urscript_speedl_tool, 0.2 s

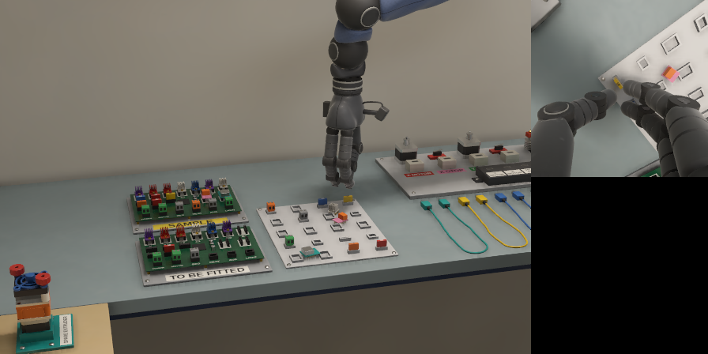R 159 710 1686, 0 100 -5, -44 -5 -90, 6, tips 0 -15 177, 15 14 178, -15 13 178. Base. Camera 774, 0 39 92, 100 1 0

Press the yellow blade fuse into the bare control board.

speedl(in_tool([0.001, -0.010, 0.023, 0.00, 0.00, 0.00]), a=5)
rq_move(245)
set_thumb([0.000, 0.000, 0.000])
set_index([0.000, 0.000, 0.000])
set_middle([0.000, 0.000, 0.000])
set_base([0.000, 0.000, 0.00])
